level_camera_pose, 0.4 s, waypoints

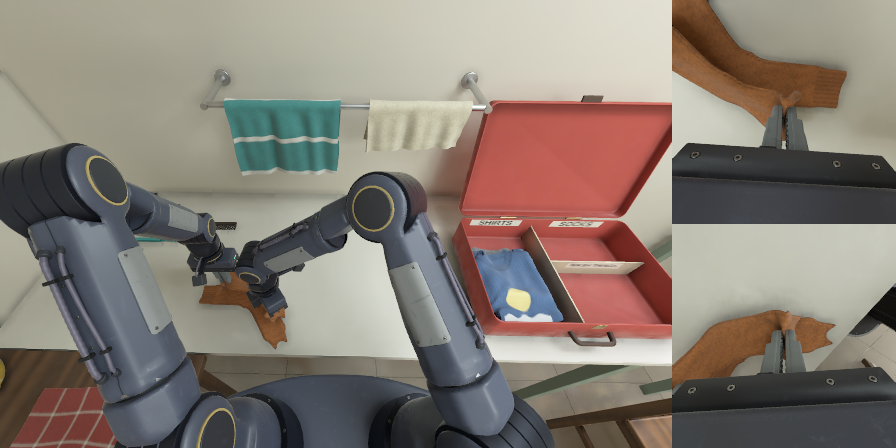R -164 712 306, 0 100 0, 58 0 -82, 3. L -314 710 390, 0 100 -1, -100 0 0, 4. Base. Head 0 50. Camera 777, 0 77 64, 100 0 0
R459678327500600500558500418003 L422677348500600499400500500004 B500500500 E500500

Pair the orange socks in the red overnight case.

R456686322500600500558500418000 L418685343500600499400500500000 E499500
